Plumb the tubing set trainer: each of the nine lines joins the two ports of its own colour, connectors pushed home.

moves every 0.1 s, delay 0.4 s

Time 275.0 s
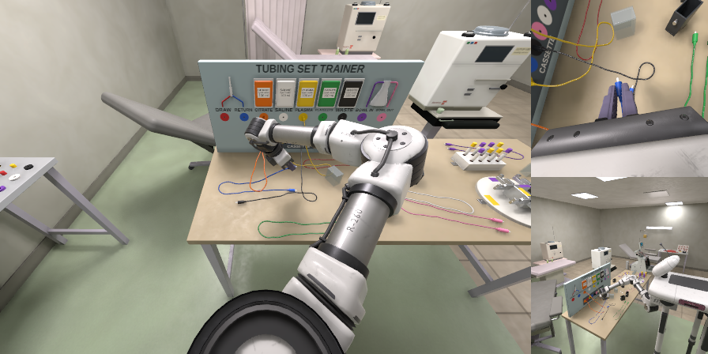C545 R525624392549583525549497413010e556552313 E500545

R503531553505467501500
R498527556507467499500
R497525557509468498500
R496523555510471497500
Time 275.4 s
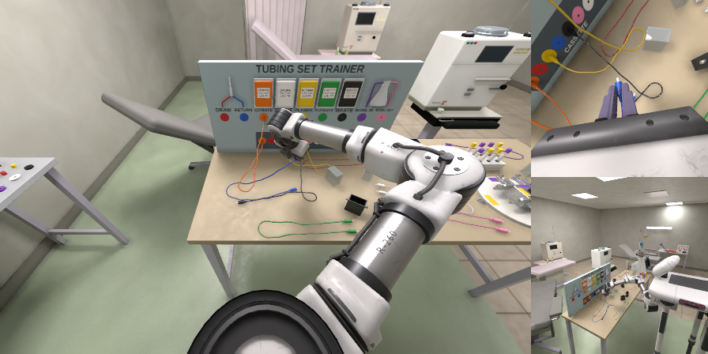C545 R531626402529585543582501443010e566560305 E500545

R497520552510475497500
R497515546508483497500
R498512539505490498500
R498508531
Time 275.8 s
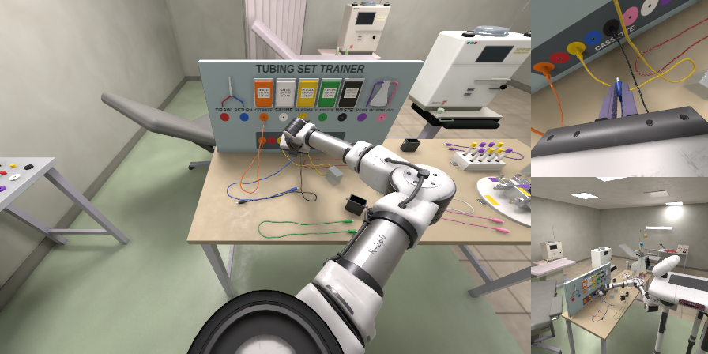C545 R530635422511581558598503478010e566569308 E500545

R499505523
R499502512
R500501504
hold
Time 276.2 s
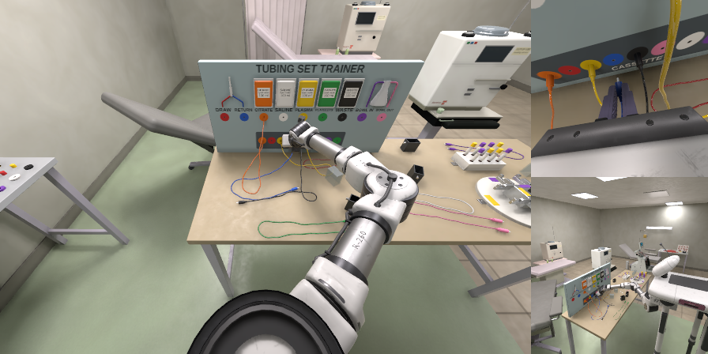C545 R530640440499575566600500501010e558580317 E500545

hold
hold
R499500504
R499499508
R499499509
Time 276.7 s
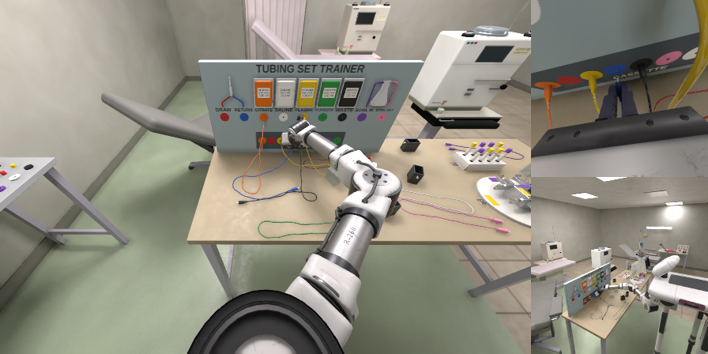C545 R529641444500575567600500500010e555581319 E500545

R500499507
R500500505
R500500505
R500500505
R500500506
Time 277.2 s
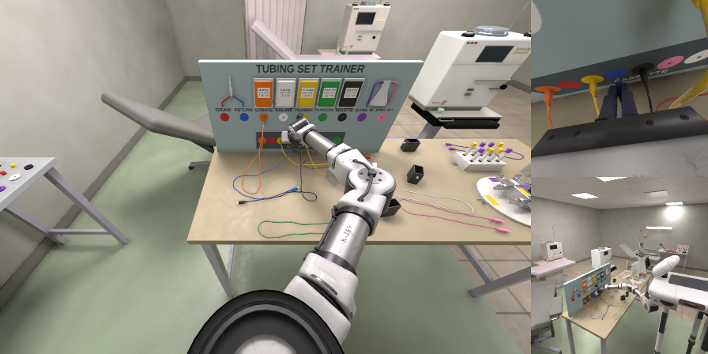C545 R529641446500575566600500500010e553582321 E500545

R500501507501500500500
R500501508
R500501508
R500501508
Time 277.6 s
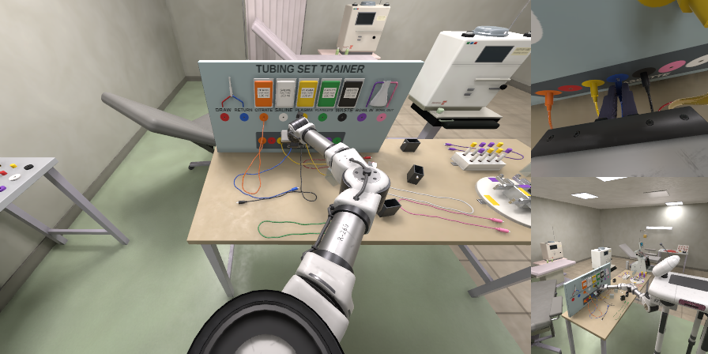C545 R529641448500575566600500500010e551582323 E500545

hold
hold
R500501509
R500501511
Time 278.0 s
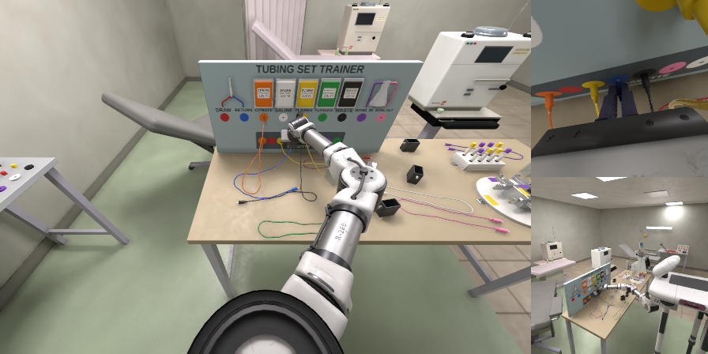C545 R529641449500576565600500500010e550583323 E500545

R500501513
R500502514
R500502515
R500501516
hold
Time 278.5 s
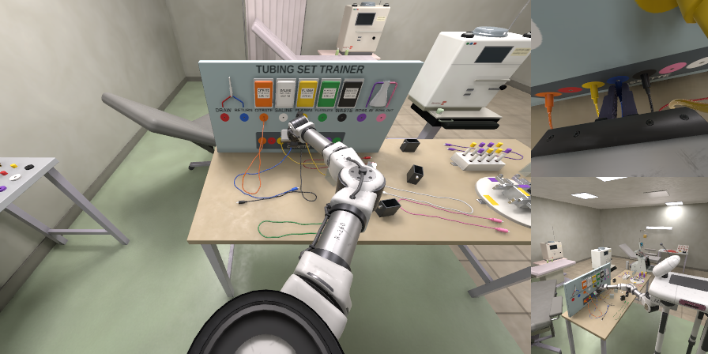C545 R529641449500576565600500500010e550583324 E500545

R500501513
hold
hold
R500500508
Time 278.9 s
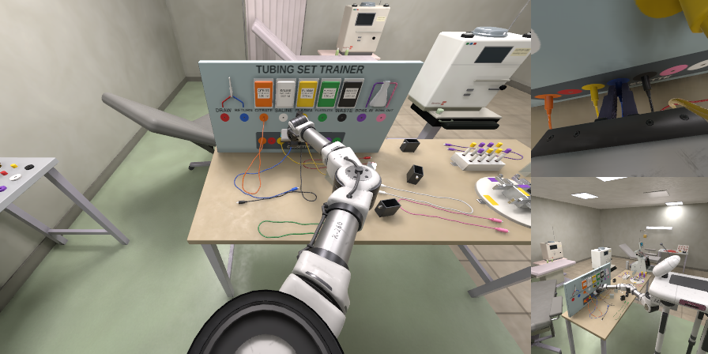C545 R529641450500577564600500500011e548583325 E500545

R500500504
R500499501
R500499499
hold
hold
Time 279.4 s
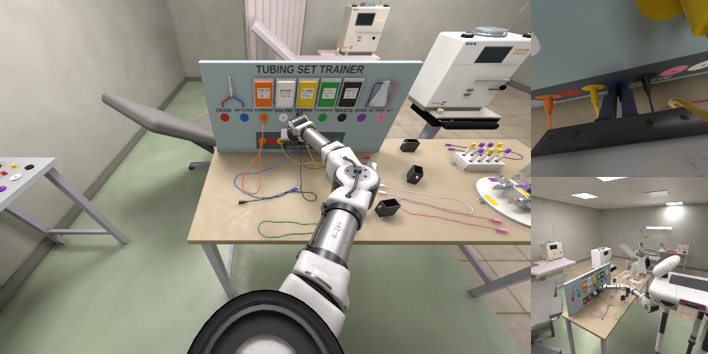C545 R529641450500576565600500500011e548583325 E500545

hold
hold
R500499499501499500521
hold
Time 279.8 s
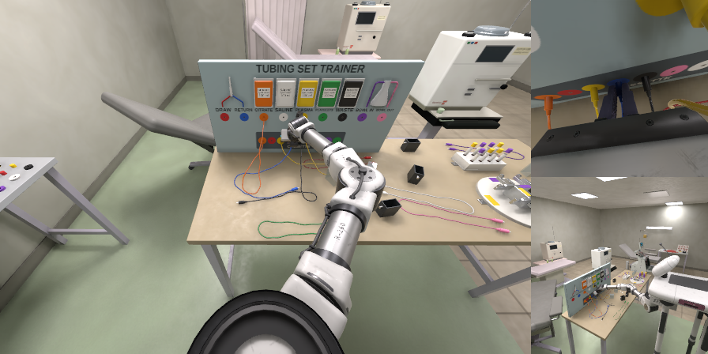C545 R529641449500575566600500500011e550583323 E500545

hold
R500499499500500500500
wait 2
R500495495
R500484486
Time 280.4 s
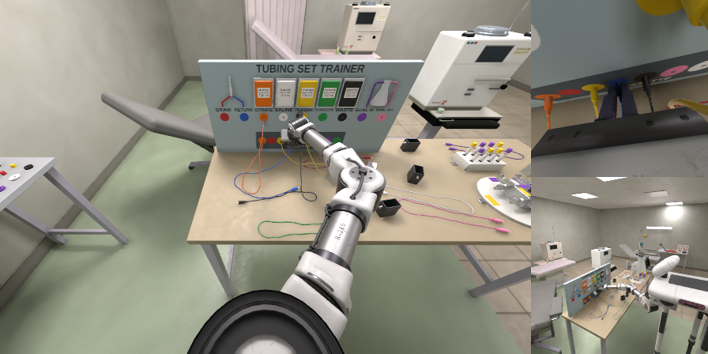C545 R529641449500575567600500501016e550583323 E500545

R499474473499503500500
R496470460497507500500
R494471450495513501500
R494472445494520502500e516460479
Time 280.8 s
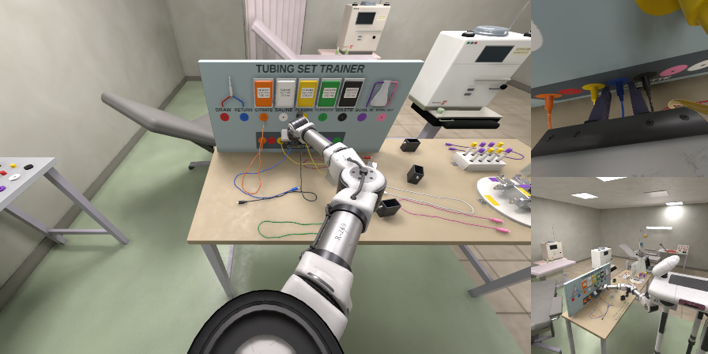C545 R529640449499575567600500501032e551582322 E500545

R494473443494525502500
R494474442495528500500
R495477440496528499500
R494480439497528499500
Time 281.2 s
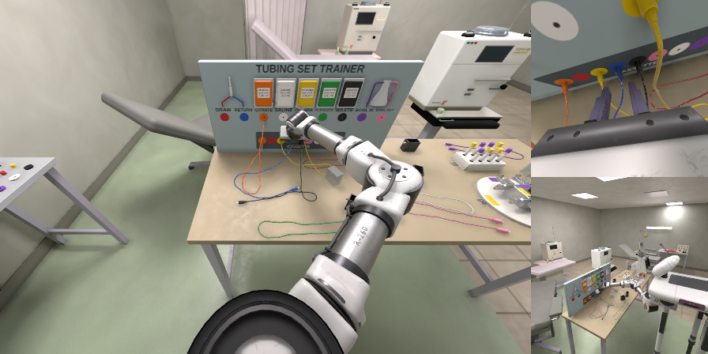C545 R528629434505576564600501491032e560571314 E500545

R495492439499528499500e501485492
R494509442501528497500e501505501
R496529453502528496500
R498545469503528495500
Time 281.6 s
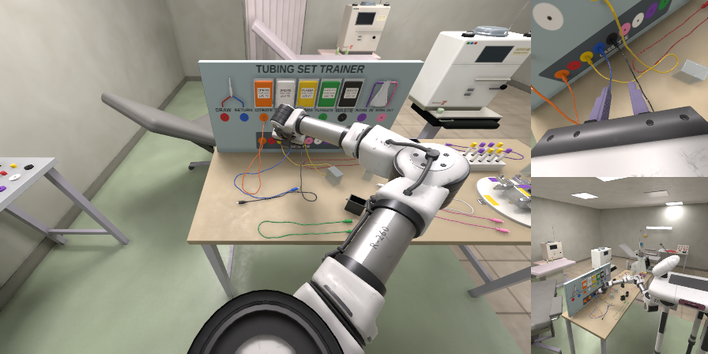C545 R525618411526580554590500457032e563557307 E500545

R500552483504523496500e482520526
R501551493503516497500e485523522
R501542497502509498500e490521515
R501532499
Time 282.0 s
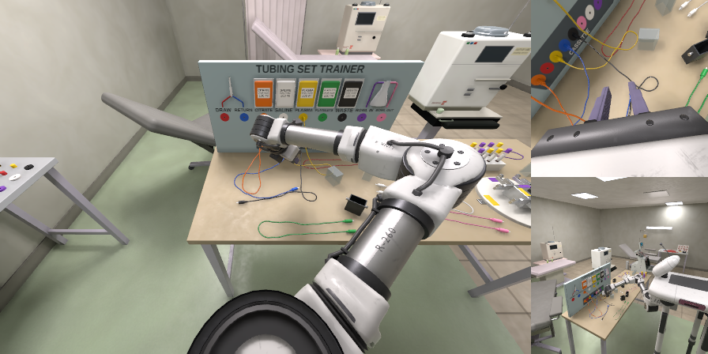C545 R523622388549578540564499423032e562558309 E500545

R500519500
R500508500
hold
R500500500
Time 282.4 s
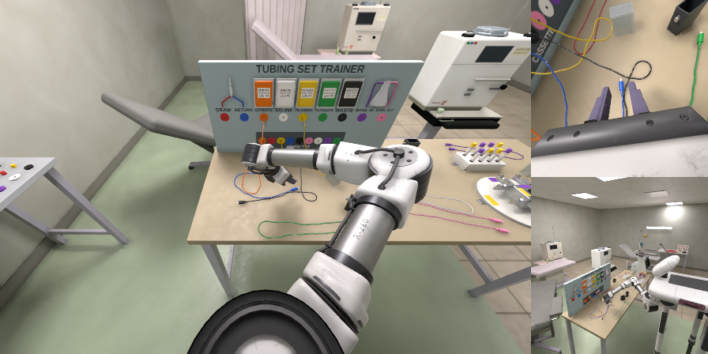C545 R524640384559574532548500412032e558564315 E500545

hold
hold
R500500500500500500489
hold
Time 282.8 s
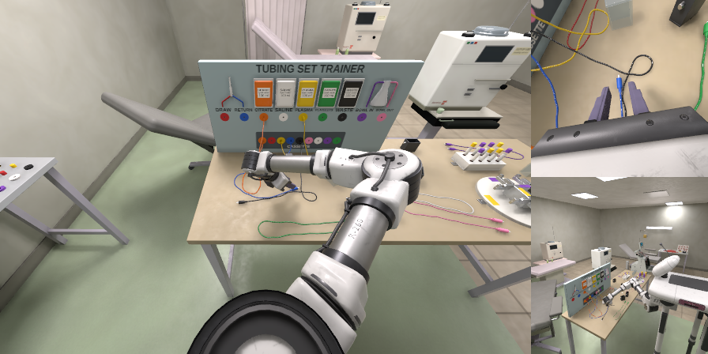C545 R524644384559574532547500412032e557567316 E500545

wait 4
R503504503500501500500
R509511507500504500500
R513520509500507500500
R513526510500509501500
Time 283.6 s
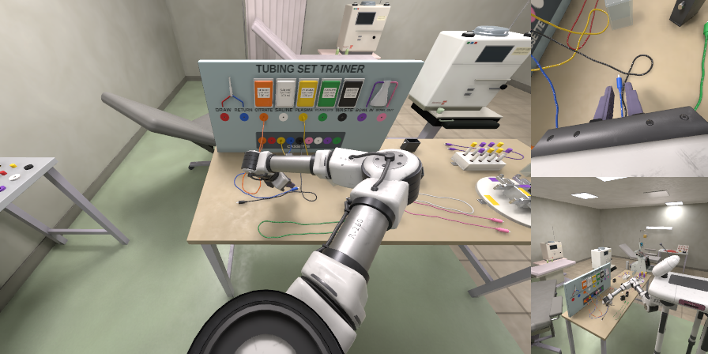C545 R524645384559574532547500412021e557567316 E500545

R509526507500507501500
R505521504
R502514501
hold
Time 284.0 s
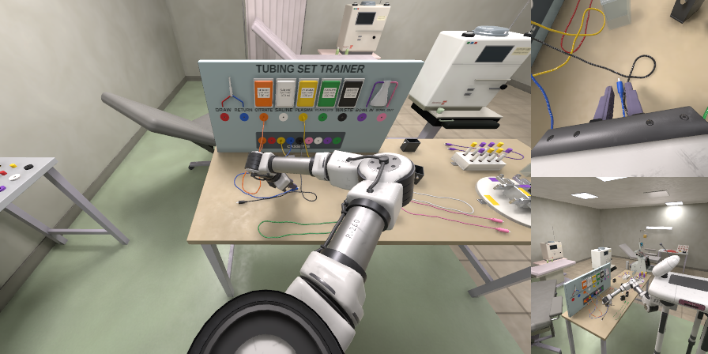C545 R527650387561574528541500409021e556570317 E500545

hold
hold
hold
hold
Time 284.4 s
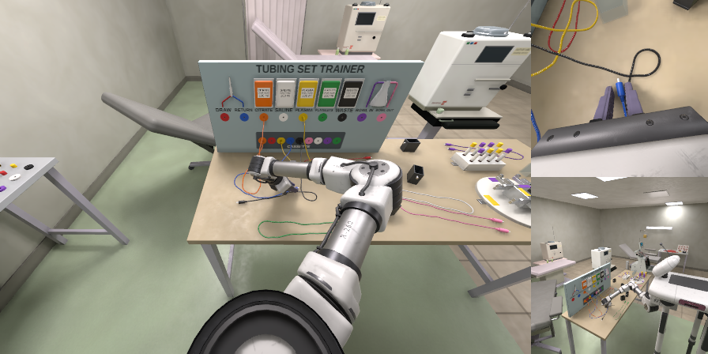C545 R529656389562574525537500407021e555576320 E500545

R500505500500500501479
R500504500
hold
hold
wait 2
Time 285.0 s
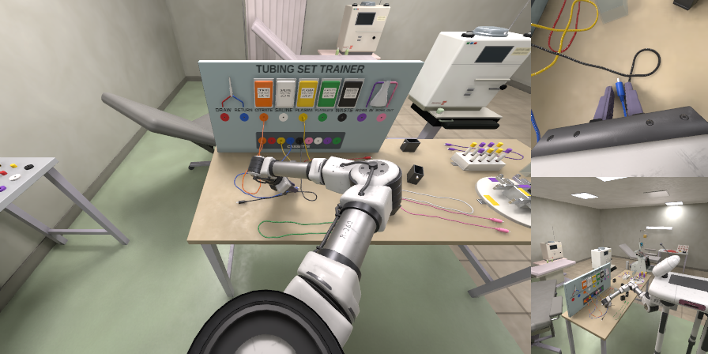C545 R529656389563574525537500407021e555576320 E500545

hold
hold
R499489501
R498473501
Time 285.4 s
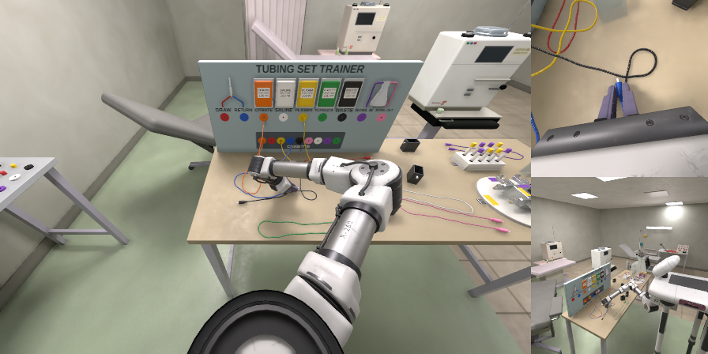C545 R529656388563574524536500407012e555576320 E500545

R495454499499497501500
R489444495498494501500
R480441491497489503500
R472445488496485504500
